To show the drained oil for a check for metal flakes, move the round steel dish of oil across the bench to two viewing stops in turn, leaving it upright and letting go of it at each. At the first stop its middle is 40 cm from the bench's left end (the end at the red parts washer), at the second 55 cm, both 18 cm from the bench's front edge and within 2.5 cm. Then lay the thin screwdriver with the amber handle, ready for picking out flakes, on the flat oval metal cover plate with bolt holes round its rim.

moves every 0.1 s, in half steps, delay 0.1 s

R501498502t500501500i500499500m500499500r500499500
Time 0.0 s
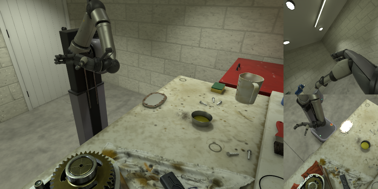C528 R431555418460491409413472540081t513490603i518589604m503590605r489590602e447514492

R505500503500498500500t500509501i500491501m500491500r500491500
R515504506502492500500t500511501i500486501m500488500r500488500
R529508507506484501500t500514501i500487501m500488500r500489500
R547514511510474502500t500512500i500488500m500488500r500488500
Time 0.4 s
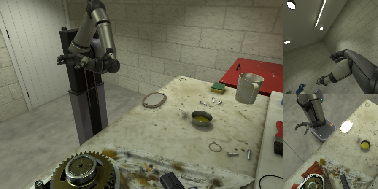C528 R433556419464492407411472537064t513501605i518576606m503578605r490579602e447514493

R561518513514466503500t500512500i500489500m500488500r500488500
R569522513516462504500t500512500i500490500m500488500r500488500e493494519
R573524514517458504500t500511500i500489500m500488500r500488500e481488502
R575524512517458504500t500509500i500494500m500495500r500495500e478488497
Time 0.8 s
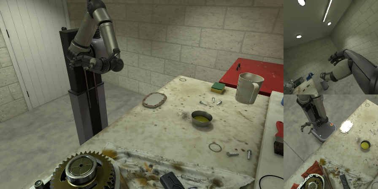C528 R445560421484500401407467515035t513515605i518563606m503564605r490564602e446513496

R575524512518456502500t500503500i500495500m500495500r500495500
R573526512518456502500t500503500m500496500r500497500
R573526514517456504500t501507498i500493498m500496499
R573526512517456504500t500501500i500499500m500499500
